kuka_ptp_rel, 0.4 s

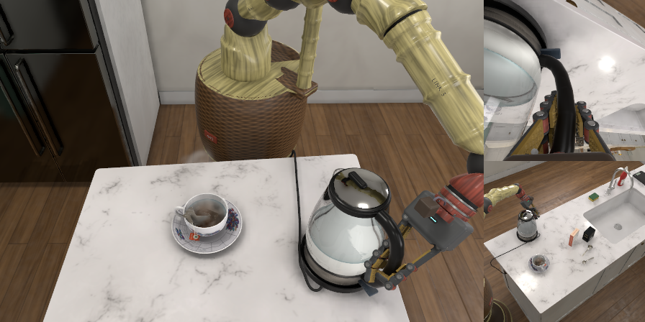R joints -75 51 9 57 -44 71 -68, 408 701 132, 62 -20 -76, 31 95 0, 17. Torso joints 281. Camera 833 767 788, -51 -49 -71, -70 72 0

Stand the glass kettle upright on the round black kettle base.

PTP_REL {A1 -0.19, A2 -1.25, A3 1.10, A4 1.63, A5 -1.81, A6 -2.13, A7 3.04}
GRIP(46.0)
